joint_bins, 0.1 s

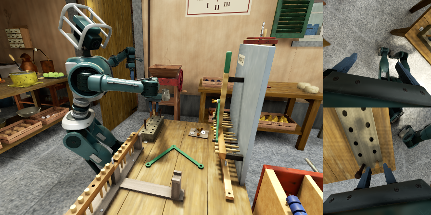R joints 83 17 -95 96 -97 84 18, 423 -13 108, 0 0 -100, -88 47 0, 34. L joints 91 74 -64 133 110 -109 63, 298 280 294, 0 0 -100, 0 -100 0, 110. Torso joints 352. Base. Camera 223 -1120 571, 21 91 -37, 97 -23 -1

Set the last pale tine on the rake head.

128 128 128 128 128 128 128 0 128 128 128 128 128 128 128 255 128 128 128 128
